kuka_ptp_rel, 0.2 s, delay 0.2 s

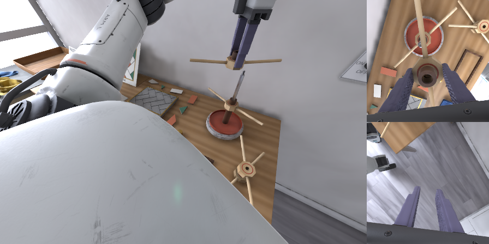R joints 119 42 -94 88 111 -106 -20, 470 -234 363, 0 0 -100, 93 -37 0, 32. L joints 118 39 -98 64 -74 109 -10, 536 312 371, -1 0 -100, -59 -81 1, 57. Torso joints 391. Base. Head 53 49. Camera 118 62 557, 40 53 -75, 80 -61 0

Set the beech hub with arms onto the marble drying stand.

R: PTP_REL {A1 -0.06, A2 0.11, A3 -0.02, A4 -0.03, A5 -0.04, A6 0.03, A7 -0.15}
L: PTP_REL {A1 -1.02, A2 -1.91, A3 -0.01, A4 -2.86, A5 -0.46, A6 -0.52, A7 -3.13}
L: GRIP(46.8)
